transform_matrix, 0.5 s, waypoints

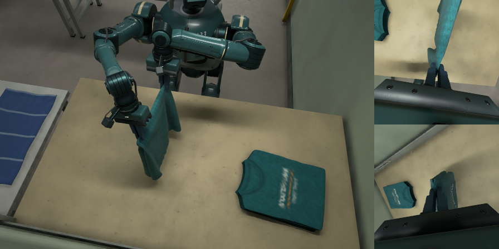R 624 -54 1177, 27 23 -93, -9 -96 -26, 6. L 404 -26 1176, 20 2 -98, -8 -100 -4, 7. Base. Camera 950 170 1934, -47 -9 -88, -21 98 1
right matrix: 0.958 -0.086 0.274 0.624 -0.152 -0.961 0.230 -0.054 0.243 -0.262 -0.934 1.177; gripper: 0.006
left matrix: 0.976 -0.084 0.202 0.404 -0.090 -0.996 0.024 -0.026 0.199 -0.041 -0.979 1.176; gripper: 0.007
base: 0.000 0.000 0.000

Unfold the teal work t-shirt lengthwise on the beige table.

right matrix: 0.974 -0.085 0.211 0.621 -0.143 -0.950 0.276 -0.054 0.177 -0.299 -0.938 1.173; gripper: 0.000
left matrix: 0.994 -0.089 0.056 0.401 -0.091 -0.995 0.037 -0.026 0.052 -0.042 -0.998 1.173; gripper: 0.000
